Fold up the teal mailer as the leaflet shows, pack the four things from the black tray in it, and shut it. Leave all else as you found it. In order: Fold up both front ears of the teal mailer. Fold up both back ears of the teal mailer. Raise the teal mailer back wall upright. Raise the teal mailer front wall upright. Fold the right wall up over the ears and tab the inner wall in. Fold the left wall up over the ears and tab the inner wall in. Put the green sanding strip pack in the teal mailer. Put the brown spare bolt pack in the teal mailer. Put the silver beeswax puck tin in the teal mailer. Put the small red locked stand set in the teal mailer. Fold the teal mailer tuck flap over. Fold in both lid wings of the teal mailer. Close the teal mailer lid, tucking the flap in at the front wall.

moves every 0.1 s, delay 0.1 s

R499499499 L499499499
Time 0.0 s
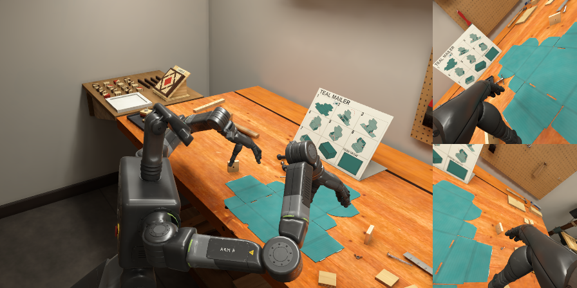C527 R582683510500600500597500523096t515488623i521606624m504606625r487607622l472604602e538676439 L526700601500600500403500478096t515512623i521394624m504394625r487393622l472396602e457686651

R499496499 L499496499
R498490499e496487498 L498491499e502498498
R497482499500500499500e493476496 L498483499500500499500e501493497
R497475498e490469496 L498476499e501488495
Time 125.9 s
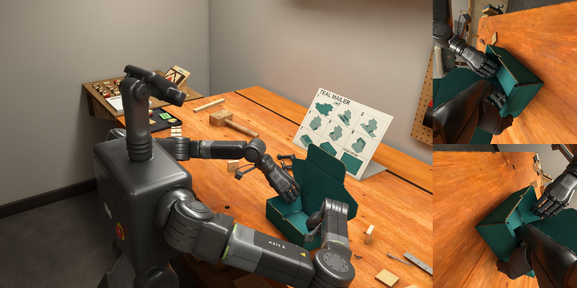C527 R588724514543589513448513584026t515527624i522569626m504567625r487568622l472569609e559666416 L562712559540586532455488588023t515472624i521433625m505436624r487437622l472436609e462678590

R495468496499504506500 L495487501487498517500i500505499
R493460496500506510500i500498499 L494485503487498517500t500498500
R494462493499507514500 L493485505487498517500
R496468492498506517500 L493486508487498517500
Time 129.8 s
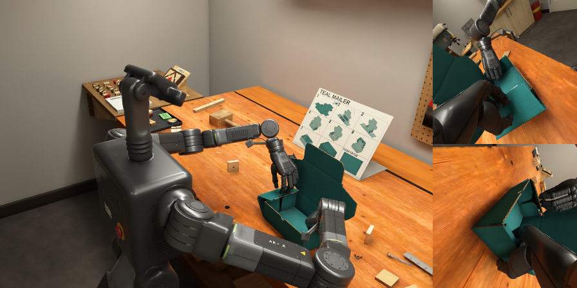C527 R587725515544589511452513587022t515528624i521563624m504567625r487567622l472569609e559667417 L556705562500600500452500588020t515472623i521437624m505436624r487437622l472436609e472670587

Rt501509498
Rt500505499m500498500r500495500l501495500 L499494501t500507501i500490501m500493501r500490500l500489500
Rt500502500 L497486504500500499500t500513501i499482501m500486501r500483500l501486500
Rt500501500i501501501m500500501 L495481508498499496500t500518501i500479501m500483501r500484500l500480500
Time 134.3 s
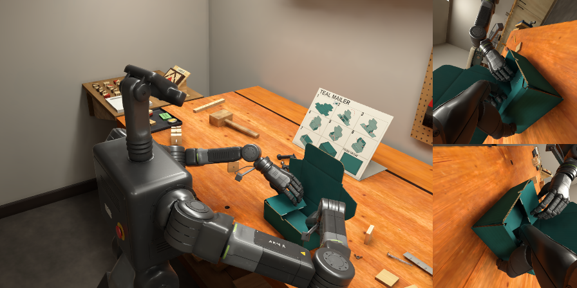C527 R588725515544589511452513587021t515528624i521563624m504566625r487561622l473563609e559667417 L565713556552585503453526584055t515489625i521419625m505419625r487424622l473422609e456688588

L500498499
Li500499500
hold
hold
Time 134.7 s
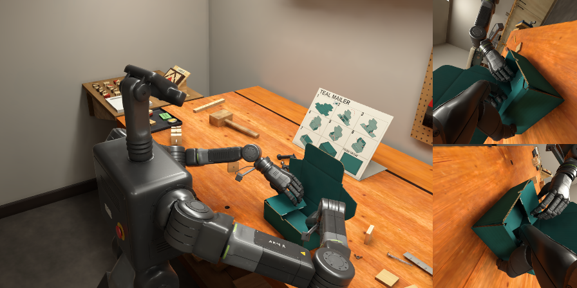C527 R588725515544589511452513587021t515528624i521563624m504566625r487561622l473563609e559667417 L565713555552585503453526584056t515491624i521419625m505419625r487424622l473422609e456688587

hold
L500502499505499499500
L500504498510499498500t501490500i500505500m500502500
L499506498514498497500t502476497i500512498m500506499
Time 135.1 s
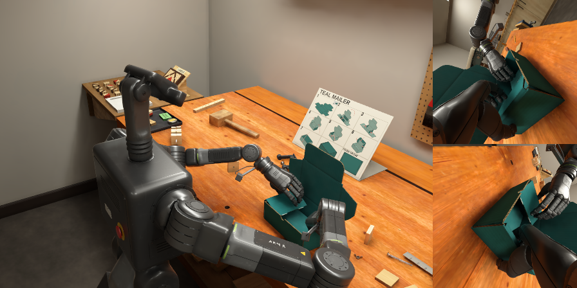C527 R588725515544589511452513587021t515528624i521563624m504566625r487561622l473563609e559667417 L565714555552585504453524585057t515490624i521419625m505419625r487424622l473422609e456688587

L498506499514498496500t502475497i500513498m500506499
L498507498513499495500t502474495i500514498m500509499r500502500l500502500
L498507497512500494500t503475494i500511498m500508499r500506500l500506500
L497507497512500494500t504476494i500511498m500508499r500508500l500508500
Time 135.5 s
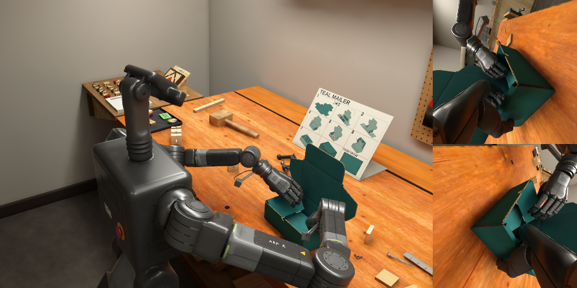C527 R588725515544589511452513587020t515528624i521561623m504566625r487561622l473563609e559667417 L565716556555581521451511587035t514478623i521430624m505426624r487424622l473422609e455688588

L497508497511500495500t505476493i499509498m500507499r500507500l500507500
L497510498511500496500t504484497i500504500m500504500r500505500l500505500
L497511498512500497500t505492499i500499501m500500501
L497512499512501499500t505498500i500495501m500497501
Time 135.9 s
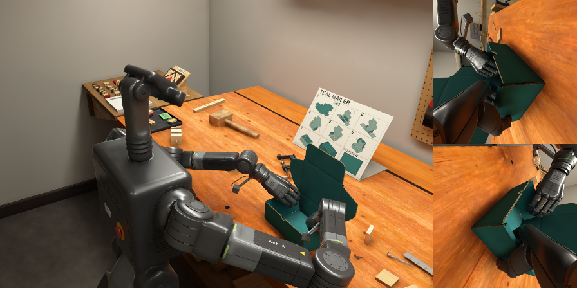C527 R588725515544589511452513587020t515528624i521561623m504566625r487561622l473563609e559667417 L564718558560571535451499587018t512470622i521439623m505435623r487433622l472431609e453690588

L497512501512501500500t504502500i500495501
L496509504510501502500t502504501i500496501m499497501
L496507505508500502500t500502501i500500501m499501501r500504500l500504500
L498506505505500502500
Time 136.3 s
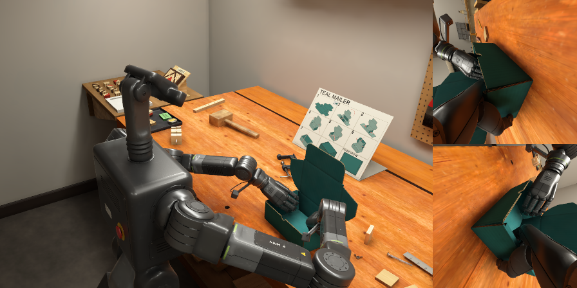C527 R588725515544589511452513587020t515528624i521561624m504566625r487561622l473563609e559667417 L563721558560567544452487587025t516472623i521433624m504432624r487434622l472432609e453691587

L500509504t499500500
L501510504t499501500
L501511504
hold
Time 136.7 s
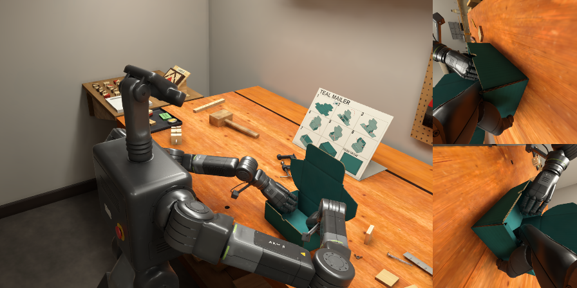C527 R588725515544589511452513587021t515528624i521562624m504566625r487561622l473563609e559667417 L563723559559566546452482586025t515473624i521433625m504434625r487438622l472436609e454690587

hold
L501510505t500501500
hold
hold
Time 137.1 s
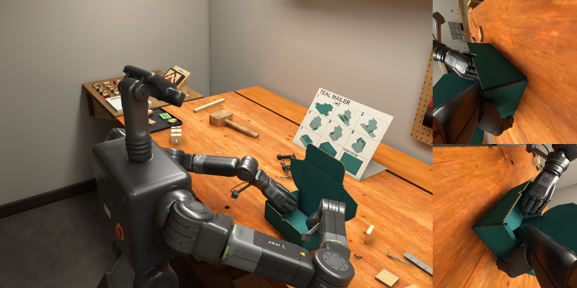C527 R588725515544589511452513587021t515528624i521562624m504566625r487561622l473563609e559667417 L563723559558567546453482586026t515475624i521433625m504434625r487438622l472436609e454690587

hold
R499506500 L500507505501500498500t501492499i500504499m500502500
R499509500 L499505504500500497500t502478494i500511497m501505498
L498503504498500496500t503467488i500518494m501509497
L498501504497499495500t503471487i500519493
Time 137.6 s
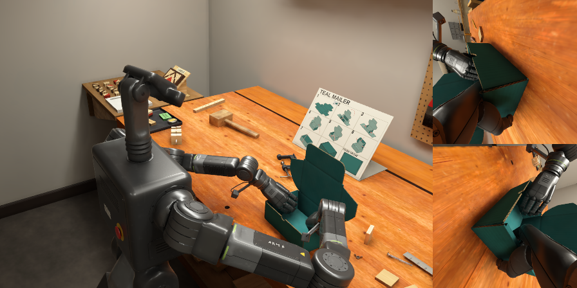C527 R588725515544589512452513587020t515528624i520561623m504566625r487561622l473563609e559667417 L563723559558567545453483586017t516468622i521436625m504436625r487438622l472436609e454690587

L498500504496500495500t503473488i499515495m500507498r500502500l500502500
L498500504495501495500t503472487i499514495m500506499r500504500l500504500
L497499504t503472487i499515495m500505499r500505500l500505500
L497499504t503471486i499516494m500506499r500505500l500505500
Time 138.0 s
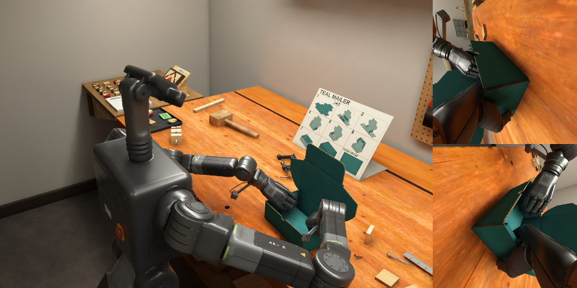C527 R587725515544589512452512587020t515528624i520561623m504566625r487561622l473563609e559667417 L563722559559568544450488585004t516463622i521443623m504443622r487440622l472438609e452691587

L498499504t503470485i499518493m500508497r500504500l500504500
L498499504i499519492m500509497r500504500l500503500
Lt503469484m501509496r501507497l500503500
hold
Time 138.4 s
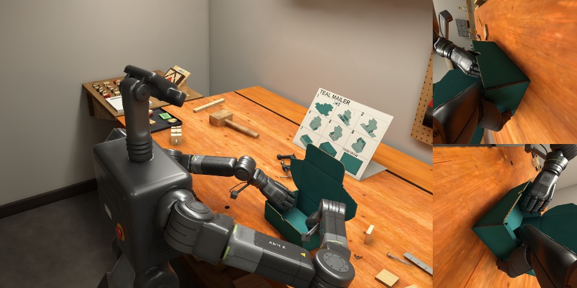C527 R587725515544589512452512587020t515528624i520561623m504566625r487561622l473563609e559667417 L563722560560567543450489586003t518463623i527444624m504444624r487445623l472444609e452691587

hold
hold
R500506498 L497502504502502501500t498474488i491515493m499506497r500503499
R500504498 L497503504505502502500t496480492i491512495m499504498r500502499
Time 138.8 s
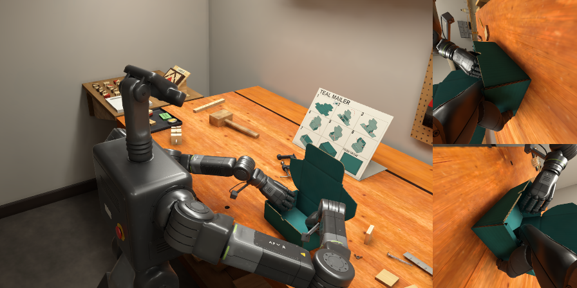C527 R587725515544589512452512587020t515528624i520561623m504566625r487561622l473563609e559667417 L563722559561567543450490586003t519463623i529445624m505445623r488446621l472445609e451691588

R500503498 L498504504507501503500t496485495i493510496m500503499
L500505504507501502500t497488496i498507497r501502499
L501507504t497491497i499506498r501501500
L502510504501501499500t497492497i499506498
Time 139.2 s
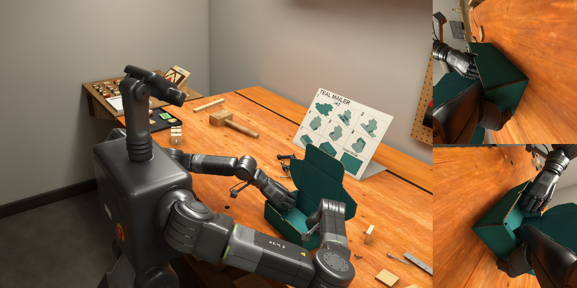C527 R587725515544589511452513587021t515528624i521563624m504566625r487561622l473563609e559667417 L562722560558567546452482586005t516463623i521443625m505444624r487446621l472445609e453690587

L503512503t497493498i499505499m500503499r500499500
R500504500 L504513503t500493498m499500500r500501499
L504513504
L503514504t501493498i501503499
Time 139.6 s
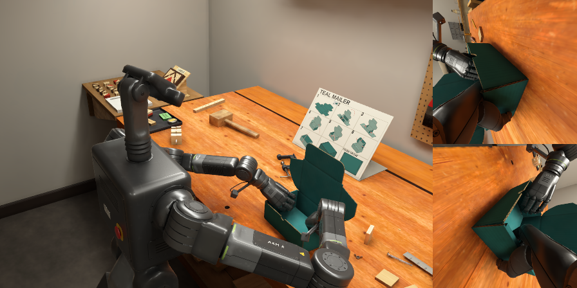C527 R587725515545589511452513587021t515528624i520563624m504566625r487561622l473563609e559667417 L563723559558567545453483586006t515465624i520444625m504445624r488446621l472445609e454690587

Lr500499500
hold
L503513504
hold
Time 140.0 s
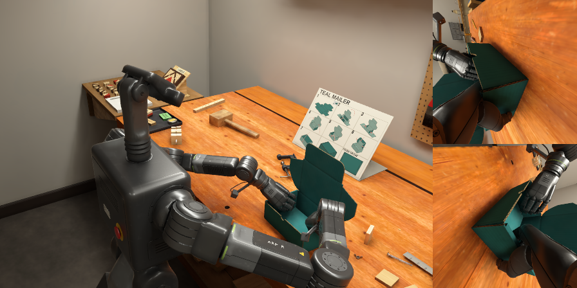C527 R587725515545589511452513587021t515528624i520563624m504566625r487561622l473563609e559667417 L563723559558567545453483587006t515465624i521444625m504444624r488446621l472445609e454690587

hold
Lt500493498
L503512504t500495499i500502500
Rt500499500m500501500r500501500l500501500 L501506502501500499500t500498500i500501500
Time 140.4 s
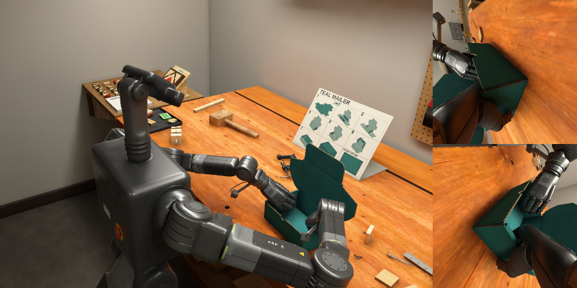C527 R587725515545589511452513587021t515528624i520563624m504566625r487561622l473563609e559667417 L563723559558567545453483587006t515465624i521444625m504444624r488446621l472445609e454690587

Ri501504501r500504500l500504500 L499500500501500500500t500501500i500499500m500499500l500499500
Rt500498500m500502500r500506500l500506500 L500499500501500499500m500498500r500498500l500498500
Ri500505502 L502497501502500497500t500502500i500498500m500497500r500497500l500497500
Ri500507502r500503500l500503500 L501488501501500498500t500502500i500498500m500497500r500496500l500497500
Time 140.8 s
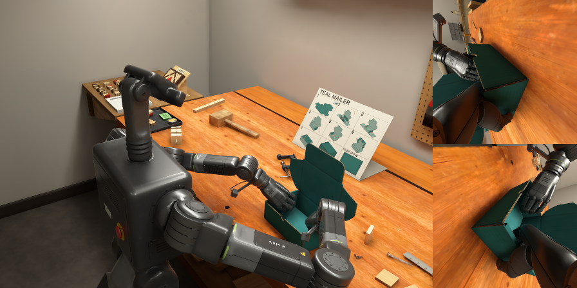C527 R587725515544589511452513587022t515527625i521562624m504567625r487565622l473567609e559667417 L563723559558568545454482587009t515467624i521442625m504444624r488445621l472445609e454689587

Ri500508503 L499478500499500501500t500506500i500493500m500493501r500492500l500493500
Ri501509502 L498475500495499506500t500507500i500492499m500492501r500490501l500488500
Ri501510503 L496479500492498511500t500504500i499493499m500493501
Ri501510502 L496483500489497514500i499496499r500495500
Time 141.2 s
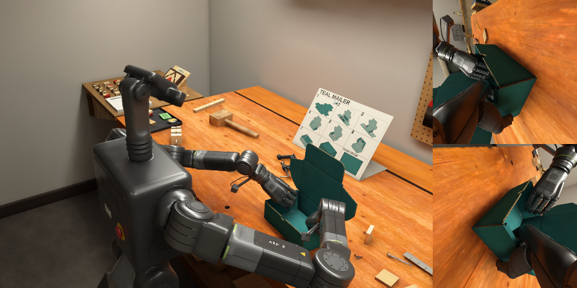C527 R587725515544589511452513587024t515526624i520563624m504568625r487568622l473570609e559667417 L562717559557570544454483587022t515472624i522434625m504437624r488437621l472437609e455687589

R500502499i501511503 L496485499488497516500r500498500
R498492498i501512502 L496487500487497517500i500501500
R496480497499501502500i501512502 L496487500487497518500i500502500
R493466495499501507500i501509501 L495487501486497518500i500503500
